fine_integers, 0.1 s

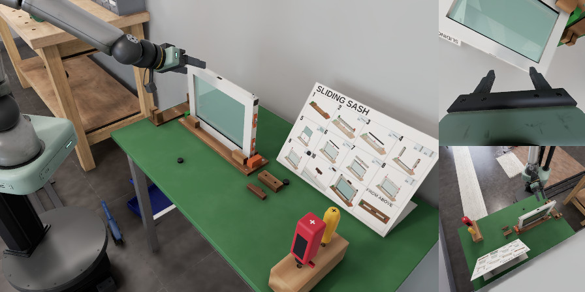R 587 212 280, 61 63 -48, -79 40 -47, 76. Base. Camera 834 -702 742, -14 76 -63, 98 18 0
58743,21204,28000,-13179,16055,1478,7627,0,0,0

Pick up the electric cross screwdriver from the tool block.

60637,17973,27790,-14505,15956,163,7627,-6,-4,-2
